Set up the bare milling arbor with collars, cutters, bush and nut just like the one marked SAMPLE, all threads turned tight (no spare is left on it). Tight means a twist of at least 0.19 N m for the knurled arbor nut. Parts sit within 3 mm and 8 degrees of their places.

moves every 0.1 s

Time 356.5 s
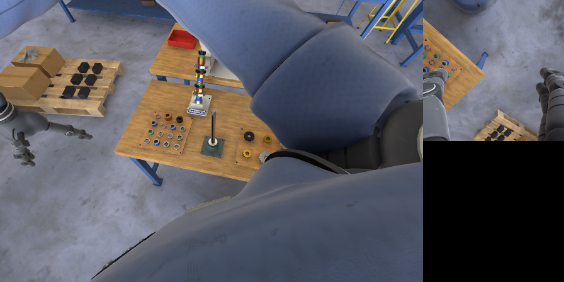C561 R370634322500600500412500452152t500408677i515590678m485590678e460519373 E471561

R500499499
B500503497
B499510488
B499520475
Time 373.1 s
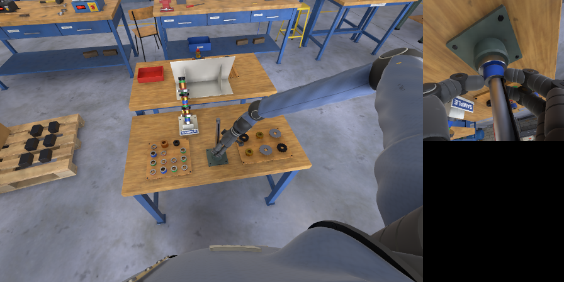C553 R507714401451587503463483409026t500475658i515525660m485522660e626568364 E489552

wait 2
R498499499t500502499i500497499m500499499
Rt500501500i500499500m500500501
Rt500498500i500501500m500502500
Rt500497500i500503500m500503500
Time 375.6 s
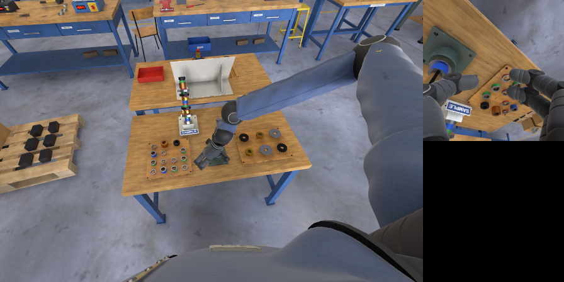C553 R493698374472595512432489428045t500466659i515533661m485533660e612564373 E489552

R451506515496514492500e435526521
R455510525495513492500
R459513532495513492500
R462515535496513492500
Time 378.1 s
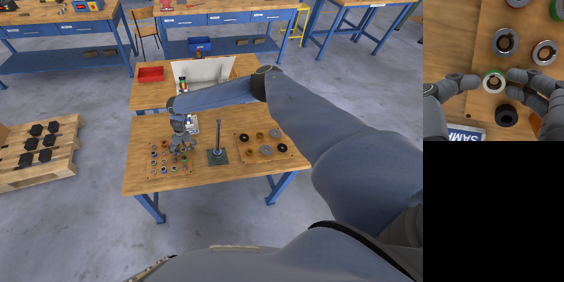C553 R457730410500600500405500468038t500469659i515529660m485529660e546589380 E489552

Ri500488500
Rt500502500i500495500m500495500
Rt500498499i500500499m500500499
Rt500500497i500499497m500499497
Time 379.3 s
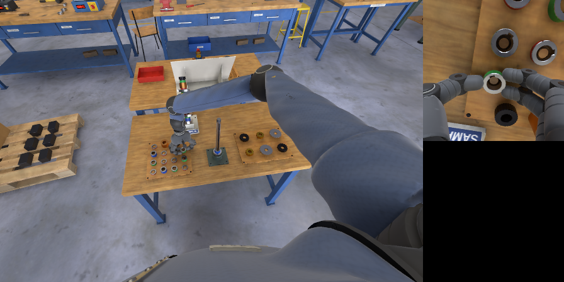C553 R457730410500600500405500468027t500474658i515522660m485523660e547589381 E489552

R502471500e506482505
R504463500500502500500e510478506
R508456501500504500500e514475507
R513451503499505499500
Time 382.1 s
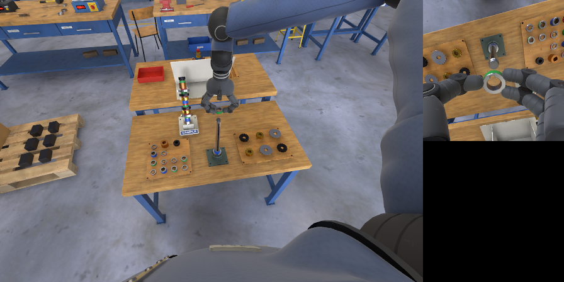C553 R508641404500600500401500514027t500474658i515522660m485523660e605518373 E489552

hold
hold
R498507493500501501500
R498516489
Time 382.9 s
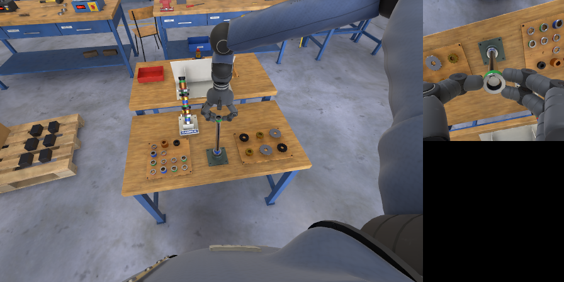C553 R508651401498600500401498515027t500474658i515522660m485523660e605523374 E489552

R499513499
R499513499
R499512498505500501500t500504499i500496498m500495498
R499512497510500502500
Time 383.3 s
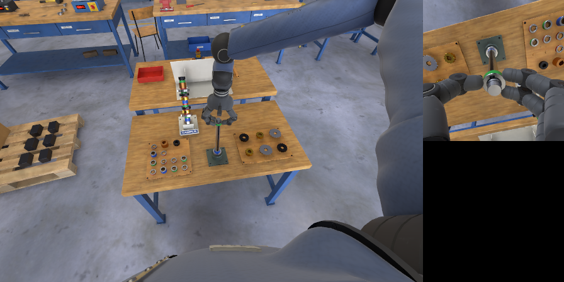C553 R508658401497600505401497514026t500474658i515522660m485523660e606528375 E489552

R499513497514500503500
R499515497517500503500e509512498
R499517496519500503500e510515498
R499518496519500504500e510521498
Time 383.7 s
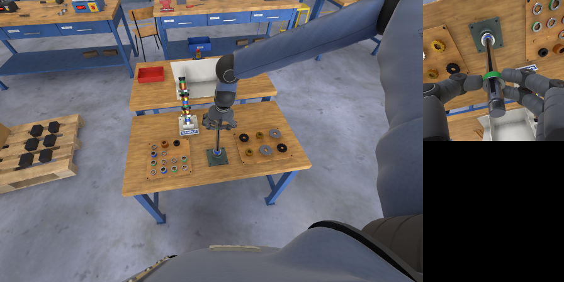C553 R508665401493595530401489512026t500474658i515520659m485523660e609533375 E489552

R500519496519500504500e508523499
R500519496518500504500i500499500
R499524496512500502500
R499532496506500501500
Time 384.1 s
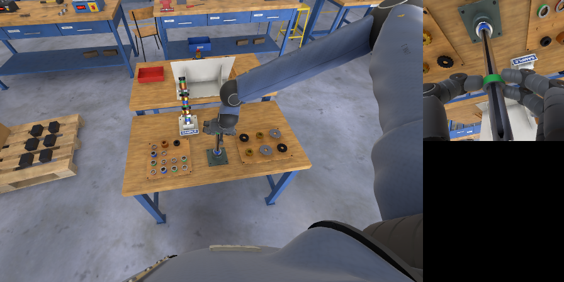C553 R508675401490587549402483510026t500474658i515520658m485524661e610543375 E489552

R499538497500500500500t500503500i500500501m500492496e501530501
R500543498496500500500e499526501
R499544498e498528499
R499543498e499531498
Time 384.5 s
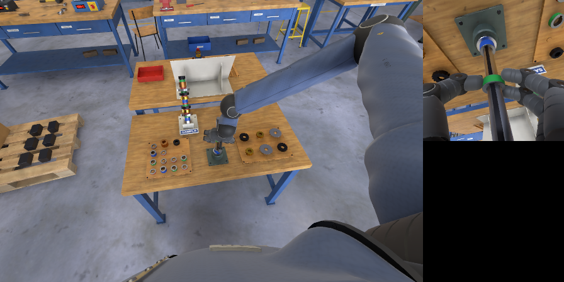C553 R508693401491588546402484511026t500474658i515520659m485524660e608554376 E489552

R499540498
R499537498e504535494
R499527498e512536490
R499517498e511526491
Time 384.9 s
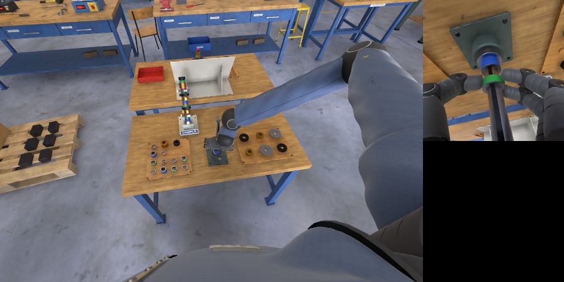C553 R508708401491588546402484511026t500474658i515520659m485524660e608568374 E489552

R499508498
hold
R499500498
hold
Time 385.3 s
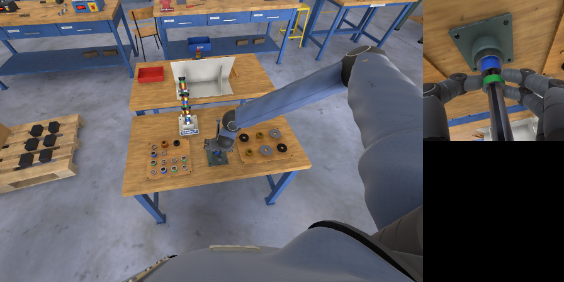C553 R508710401490588546402484510026t500474658i515520659m485524660e609571374 E489552

R499500498500500500500t500502499m500494497
Rt500501500m500498499
Rt500499500i500501500m500501500
R499500498t500498500i500503500m500502500
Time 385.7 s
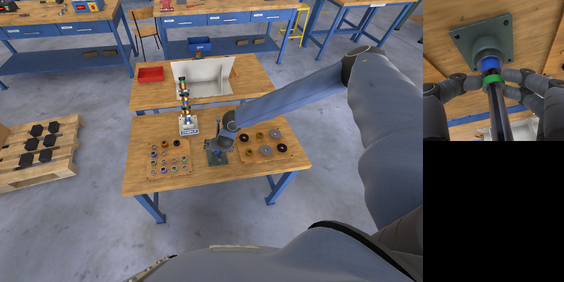C553 R508710401491588546402484510028t500473658i515521659m485526660e609571373 E489552

Rt500497500i500504500m500503500
Rt500496501i500505500m500504500
Rt500496500i500507500
Rt500498500
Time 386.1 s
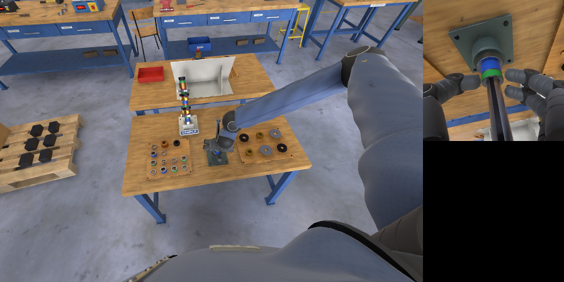C553 R508710401490588546402484510038t500468659i515527660m485529661e609571373 E489552

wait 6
R499499499
hold
hold
hold
R498495489499500500500t500498500i500503500m500503499
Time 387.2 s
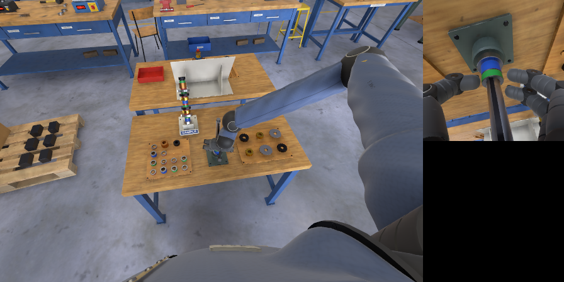C553 R508710400490588546402484510039t500468658i515530660m485530661e609571373 E489552

R497491476498501499500
R498488465498503499500m500502500e495499503
R502487458497503499500t500497500i500503500m500503500e497498502
R517486462495503499500t500494507i500511513m500511513e512494495
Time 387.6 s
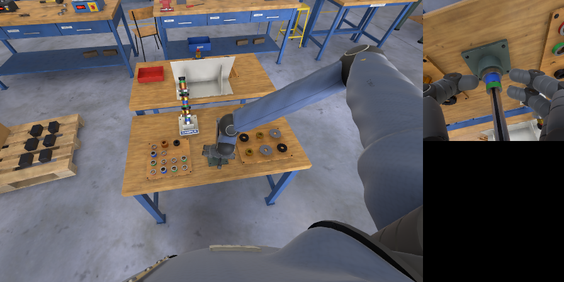C553 R509705385492590542402485514046t500465659i515534660m485534660e608571374 E489552

R532487473495504499500t500485517i500517518m500517518e527489489
R543490490495505499500t500479516i500515513m500515513
R547494506494505499500t500484510i500510506m500510506
R548497517493505499500i500507502m500507502e545486475
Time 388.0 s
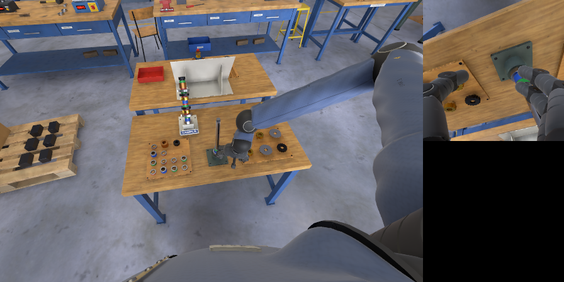C553 R528702383496594535403487523085t500444677i515552677m485552677e624566367 E489552

R546498522494505499500e538485477
R544498526494505499500e534487478
R543499526493505499500e530491479
R543499528494505499500e525493481
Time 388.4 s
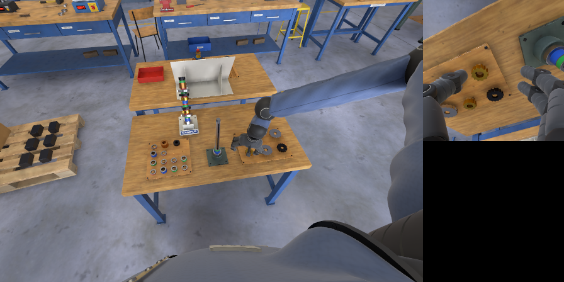C553 R549702394499597526405491531090t500443677i515555678m485555678e639560357 E489552

R542501529494505500500e520493484
R541501531494505500500e515493488
R541501532494505500500
R539503532494505500500
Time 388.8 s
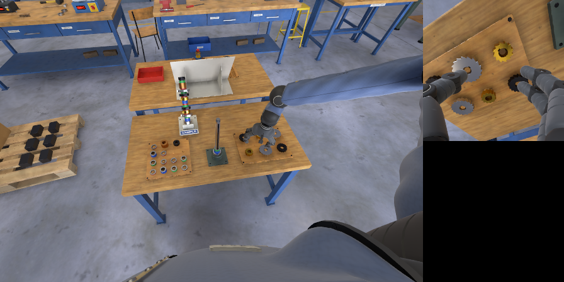C553 R567703407500599516408494539090t500443677i515555678m485555678e646557352 E489552

R539503533494505499500
R539503533495505499500e499500501
R539504533495505500500e497499503
R538505534495504500500e493504506
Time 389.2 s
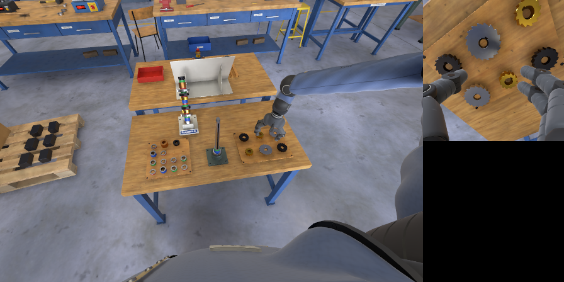C553 R585705422500600507411497546090t500443677i515555678m485555678e646555351 E489552

R537506534496504500500e489507509
R535508533496504500500e486508510
R531510532497503500500e481512515
R524510526498502499500e481513514
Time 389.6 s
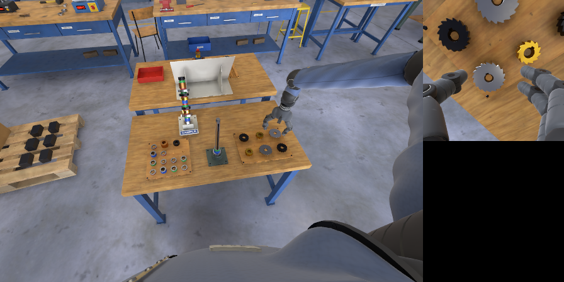C553 R600710437499600500414499551090t500443677i515555678m485555678e641559355 E489552

R516508519499502499500e484511510
R508504509
hold
R499498498
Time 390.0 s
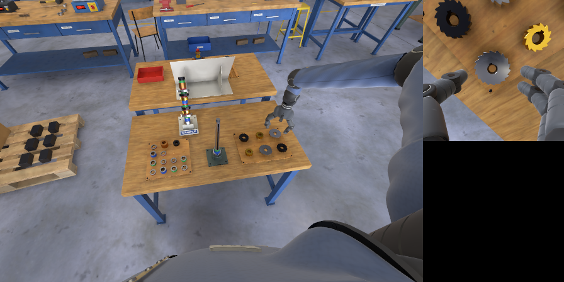C553 R604713440500600500415500552090t500443677i515555678m485555678e637562358 E489552

hold
R499500499
R499508498
R500515498
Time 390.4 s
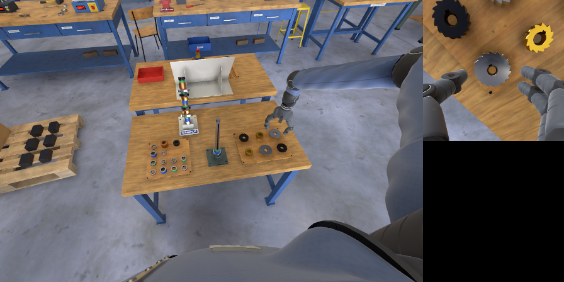C553 R604716440500600500415500552090t500443677i515555678m485555678e637563358 E489552

R500518498
R500517498i500499500
R500514497t500505500i500496500m500496500
R499509499t500502500i500498500m500498500
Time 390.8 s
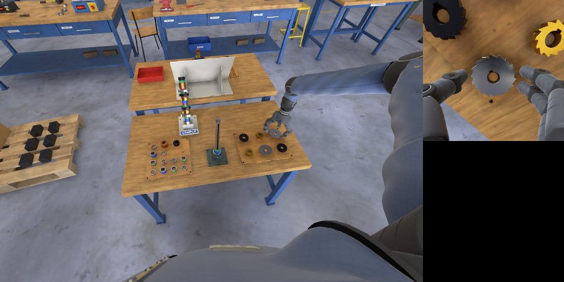C553 R604723440500600500415500552088t500444677i515554678m485555678e635568359 E489552

R499504499t500506500i500495500m500495500
Rt500499500i500500501m500499500
Rt500499500
Rt500504500i500496500m500496500
Rt500511491i500488491m500489491
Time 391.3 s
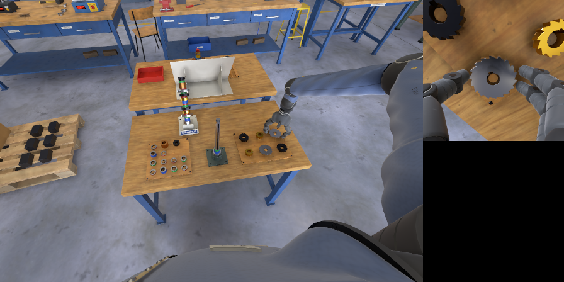C553 R604724440500600500415500552082t500447677i515552678m485552678e634569359 E489552

Rt500511491m500489491
Rt500502502i500501502m500500502
Rt500508504i500497505m500499506
Rt500515503i500491504m500493505
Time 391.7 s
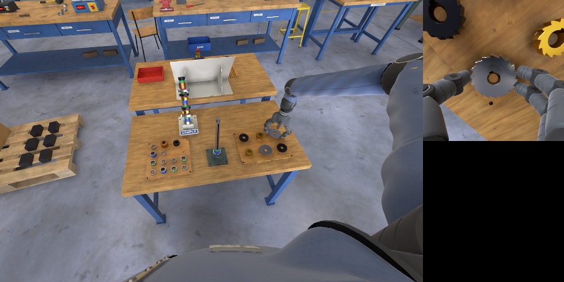C553 R604725440500600500415500552074t500451674i515548675m485546675e634569359 E489552

Rt500516499i500488500m500489500
Rt500519496i500483498m500485497
hold
Ri500483498
R499499498
R499498498
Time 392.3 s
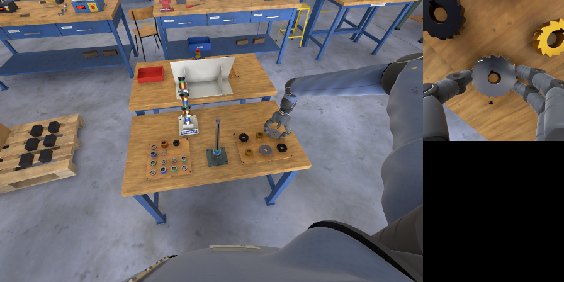C553 R604724440500600500415500552070t500453675i515547677m485545677e634569359 E489552

R498491498
R497482497e501491501
R490472495e504485499
R482465492e505483498
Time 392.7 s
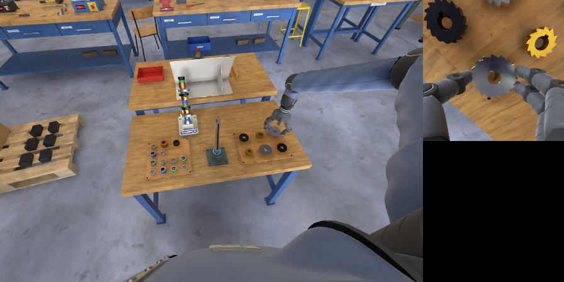C553 R601716438500600500415500552070t500453675i515547678m485544677e636564358 E489552

R475460488500499500500e504482500
R469457487500498500500e503481500
R467458486499497500500e501482500
R466459486499497500500e498483503
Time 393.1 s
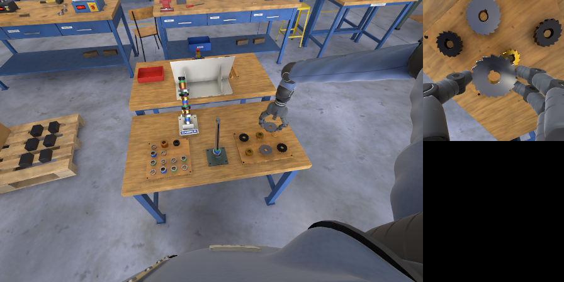C553 R588699433500600501413500549070t500453675i515547678m485544677e640554356 E489552

R465461486499497500500e496484504
R464461486499496500500e494483505
R463461486499496500500
R463462486499496500500
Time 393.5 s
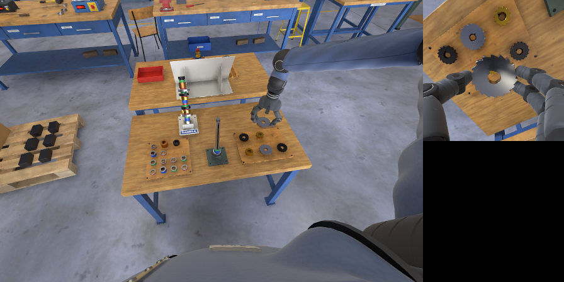C553 R572682427500600501410500544070t500453675i515547678m485544677e639546357 E489552

R463463486499495500500
R461463486499495500500e487484509
R461464487499495500500e483484511
R460465488499496500500e482484511
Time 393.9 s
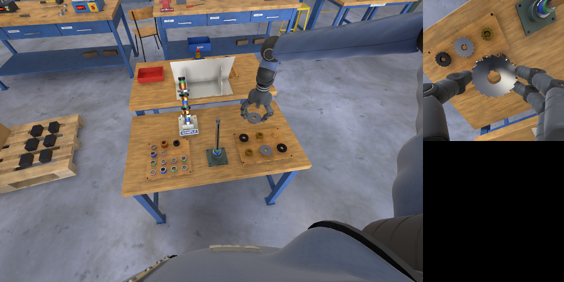C553 R556668422500600501407500537070t500453675i515547678m485544677e634539360 E489552

R460467486499496500500e481486511
R459466487500495500500e481487511
R459466488500495500500e478487512
R457468488499496500500e475486513
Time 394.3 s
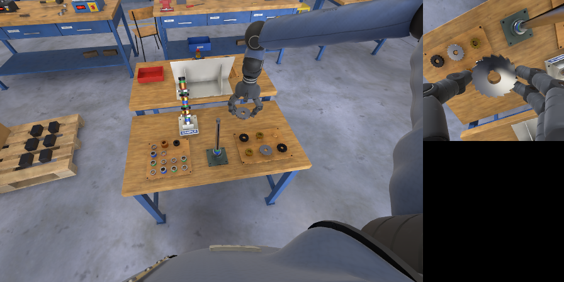C553 R538654417501600501405500531070t500453675i515547678m485544677e626532365 E489552

R456470488499496500500e471477513
R456470488499496500500e467469512
R457472489499497500500e468475511
R460476490500497500500e472486510
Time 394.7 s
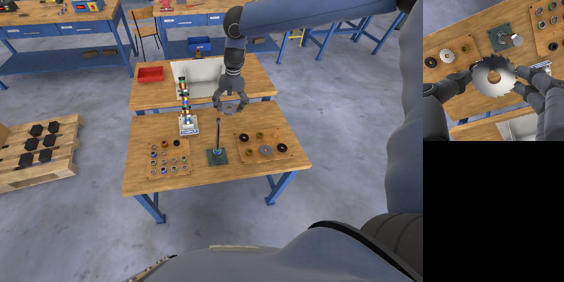C553 R519642413501600500403501526070t500453675i515547678m485544677e613520370 E489552

R467480493e478492508
R476486495500498501500e483496506
R487492497e491499503
hold
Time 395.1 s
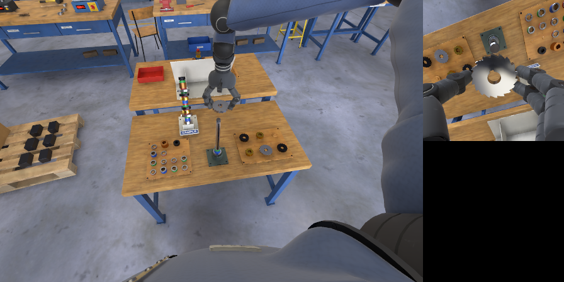C553 R511638412500600500403500523070t500453675i515547678m485544677e605517373 E489552

hold
hold
R497503490499500500500
R496509482
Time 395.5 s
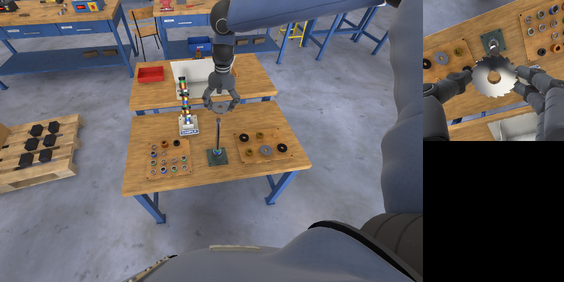C553 R510639410500600500403500523070t500453675i515547678m485544677e605518373 E489552

R495510478499500501500
R495509478
R497510483
R498512490499500500500
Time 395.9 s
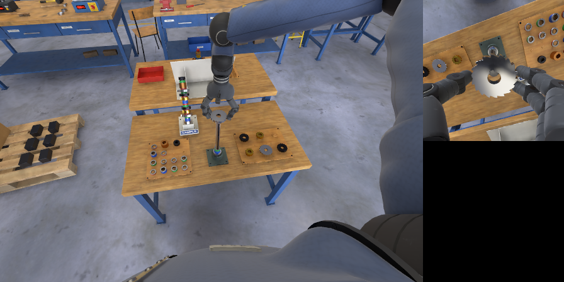C553 R508645402499600499403499523070t500453675i515547678m485544677e606522374 E489552

R499513495e499508502
R499513498e499508502
R499511499e499510502
R499511498501500500500e499510502
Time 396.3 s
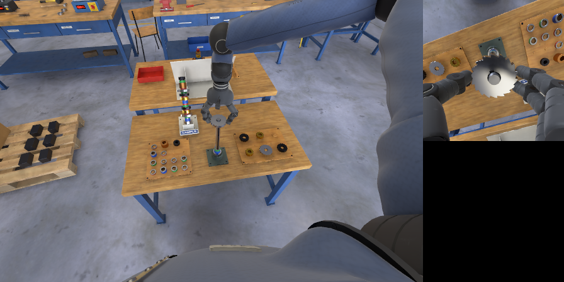C553 R508651401499600498403500523070t500453675i515547678m485544677e605525375 E489552

R499511497505500500500e501508501
R499510496510500500500e502506500
R499512495514500499500e500507501
R499514494517500499500e498509502
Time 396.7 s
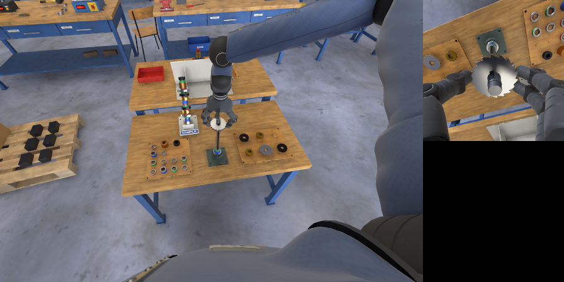C553 R508658401501599514403497523070t500453675i515547678m485544677e604528375 E489552

R499516494519500499500e493512504
R499517493519500499500e491513505
R499519493519500499500e486515507
R499522493518500499500e480518509
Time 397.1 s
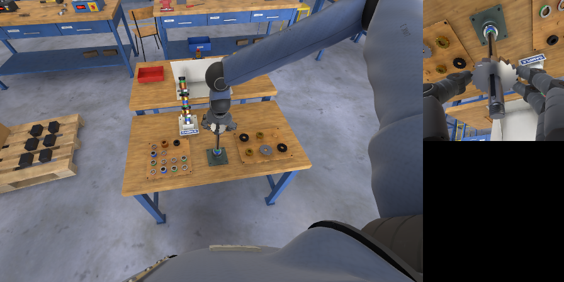C553 R508665401503591541403493522070t500454675i515547678m485545677e599532378 E489552

R499526493513500500500
R499530494507500500500
R499535495500500500500
R498541497496500500500t500517498i500491499m500483497
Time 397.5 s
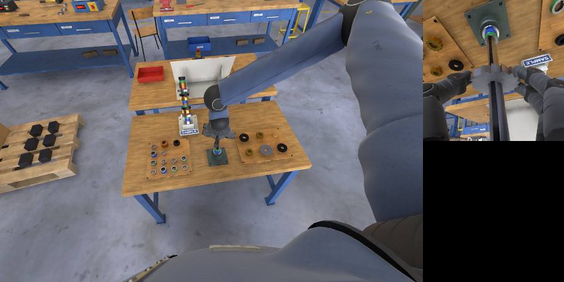C553 R509680400503588547403492522066t500455675i515541677m485546677e594542381 E489552

R498542497496500501500e503529500
R498542496e501529499
R498538496e501530498
R498533496e508536495
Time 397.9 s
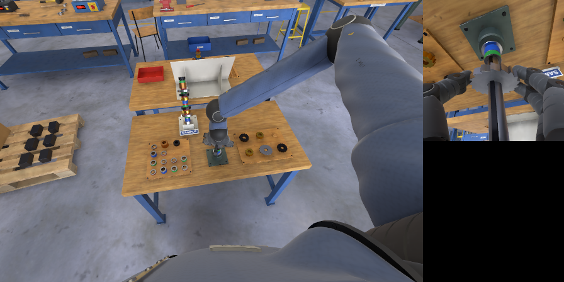C553 R508698400504589545403493522066t500454676i515540677m485545677e592555381 E489552

R498524496e511534493
R499516496e511526493
R499507496e509514495
R498502496
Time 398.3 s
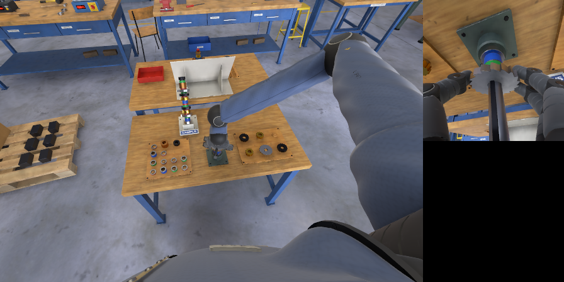C553 R508704400503589545403492522066t500455676i515541678m485546677e595565379 E489552

R498500496
hold
R498500496500499500500t500513498i500494499m500488498
Rt500504500i500498500m500496500
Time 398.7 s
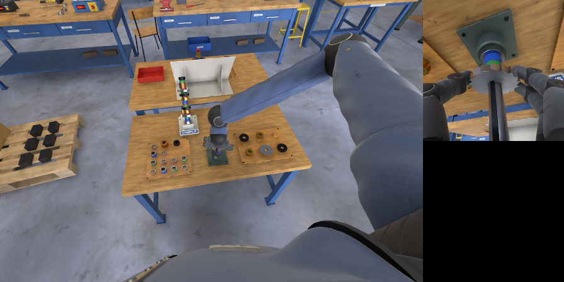C553 R508704400503589545403492521066t500455676i515541678m485546677e595565379 E489552

Rt500499501i500501500m500501501
Rt500498501i500502501m500502502
Rt500497500i500503500m500503501
Rt500497500i500504500m500504500
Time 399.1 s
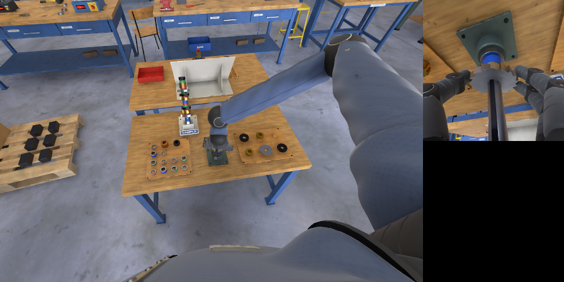C553 R508705400503589545403492521074t500450677i515544678m485549678e595565379 E489552

Rt500496500i500506500
Rt500496500i500508500
Ri500507500
Rt500499500i500503500
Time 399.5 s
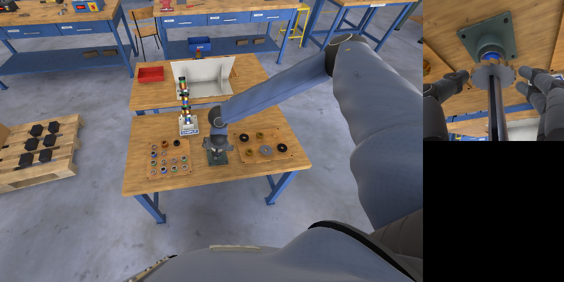C553 R508705400503589545403492521083t500446677i515553678m485552678e595565379 E489552

hold
hold
R496495490499502500500t500497500i500503500m500504500
R491491481498503500500
R480492475496505500500
